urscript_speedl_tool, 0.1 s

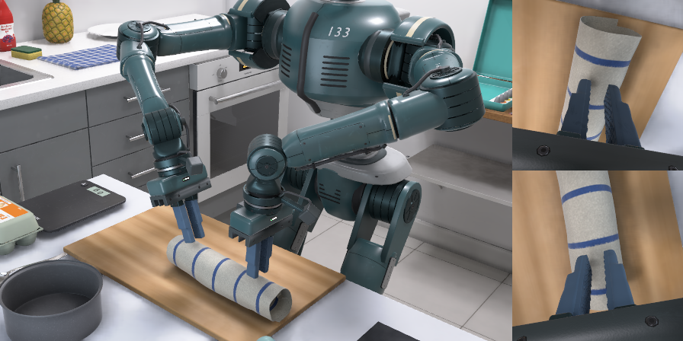R -101 597 1074, 29 93 -25, -66 0 -75, 15. L 19 600 967, -4 100 3, -66 0 -75, 16. Base. Camera 692, 1 40 92, 100 -3 0

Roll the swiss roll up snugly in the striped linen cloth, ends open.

speedl(in_tool([-0.009, -0.082, -0.119, 0.00, 0.00, 0.00]), a=5) # right
rq_move(170) # right
speedl(in_tool([0.006, -0.078, -0.115, 0.00, 0.00, 0.00]), a=5) # left
rq_move(176) # left
set_base([0.000, 0.000, 0.00])
